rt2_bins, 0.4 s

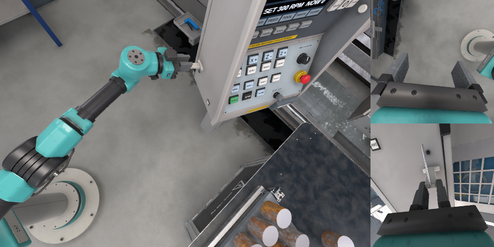R 1018 -149 1104, 88 -37 -30, 38 92 0, 20. L 466 169 1227, 36 -28 -89, -93 -19 -32, 94. Camera 706 -424 1640, 28 18 -94, 75 -66 9

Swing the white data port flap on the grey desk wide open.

0 128 128 128 128 127 128 158 128 128 128 128 128 128 0
